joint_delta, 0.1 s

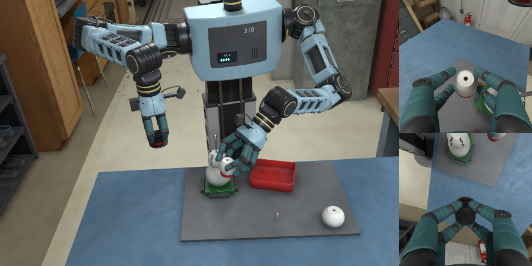R joints -48 121 56 99 -69 90 -153, 471 -309 257, 0 0 -100, 99 13 0, 9, tips 19 -13 130, 19 13 130, -19 7 130, -19 -7 129. L joints 50 11 -52 90 -121 62 -104, 526 -130 167, 26 -74 -62, -94 -34 1, 31, tips 19 23 131, 19 -24 131, -19 -27 132, -19 27 132. Torso joints 762. Camera 1404 -281 863, -83 8 -55, 15 99 -8

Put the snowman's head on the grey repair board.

R500500500500500500500491t499512495i503480490m503489494r503510495 L472481482431391421566501m500514496r500486496
